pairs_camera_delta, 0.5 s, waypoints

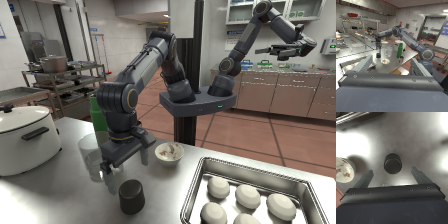R -105 172 444, 3 92 40, -55 35 -76, 110. L 441 -259 695, -93 23 -29, -35 -39 85, 110. Camera 1254, -2 -91 -41

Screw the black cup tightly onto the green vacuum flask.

R: position x=-2 y=+78 z=+34 grip=-14 | L: position x=+0 y=+0 z=+0 rotation rx=-0.1 ry=+0.0 rz=+0.0
